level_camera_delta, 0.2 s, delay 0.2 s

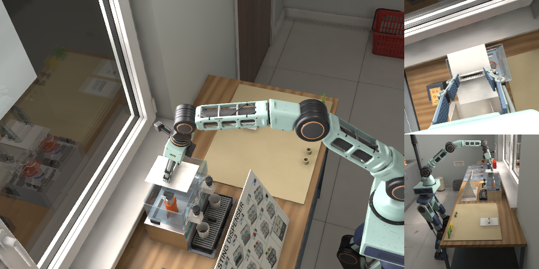R -205 1245 947, -27 96 10, 36 0 93, 68. Base. Camera 1583, -6 75 66, 100 8 0

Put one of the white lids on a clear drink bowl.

R480536461500500501490 B500500500
